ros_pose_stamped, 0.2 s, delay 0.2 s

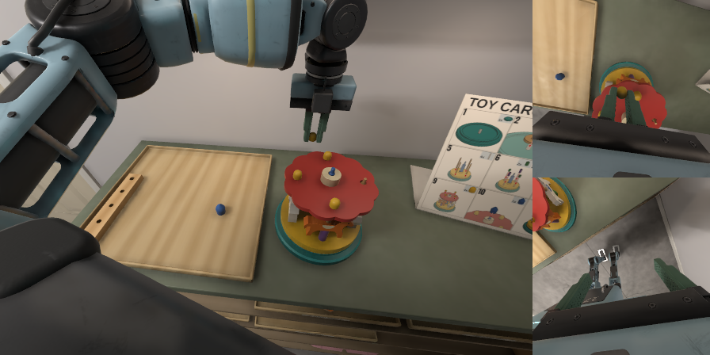R 300 -246 364, 0 0 -100, 0 -100 0, 110. L 578 90 217, 0 -1 -100, 27 -96 0, 16. Base. Head 23 46. Camera 176 31 490, 64 27 -72, 39 -92 0
right_pose: {position: {x: 0.2998, y: -0.2461, z: 0.3641}, orientation: {x: -1.000, y: 0.000, z: 0.000, w: 0.000}}
right_gripper: {position: 0.1100}
left_pose: {position: {x: 0.5780, y: 0.0903, z: 0.2169}, orientation: {x: 0.991, y: 0.137, z: -0.002, w: 0.003}}
left_gripper: {position: 0.0163}
base: {forward: 0.0000, left: 0.0000, turn_left: 0.000}
head: {pan: 0.400, tilt: 0.801}

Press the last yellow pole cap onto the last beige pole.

right_pose: {position: {x: 0.2998, y: -0.2462, z: 0.3640}, orientation: {x: -1.000, y: 0.000, z: 0.000, w: 0.000}}
left_pose: {position: {x: 0.5439, y: -0.0013, z: 0.2775}, orientation: {x: 0.991, y: 0.137, z: -0.002, w: 0.002}}
left_gripper: {position: 0.0077}
